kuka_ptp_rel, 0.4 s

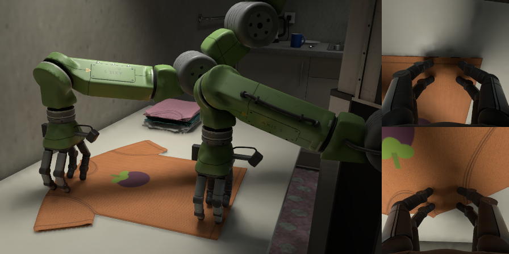R joints 10 22 15 60 138 121 81, 575 -282 22, 0 0 -100, 67 74 0, 46, tips 18 -31 146, 18 31 147, -18 31 147, -18 -31 147. L joints -46 -17 32 91 130 135 44, 311 -43 22, 0 0 -100, 67 74 0, 46, tips 18 31 147, 18 -31 146, -18 -31 146, -18 31 146. Torso joints 731. Base. Camera 631 533 426, -39 -86 -33, -91 41 2

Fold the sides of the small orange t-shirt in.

R: PTP_REL {A1 -0.02, A2 0.43, A3 -0.84, A4 -0.58, A5 0.86, A6 -1.51, A7 0.88}
R: GRIP(46.1)
L: PTP_REL {A1 0.13, A2 0.31, A3 -0.80, A4 -0.16, A5 0.80, A6 -1.16, A7 0.67}
L: GRIP(46.3)
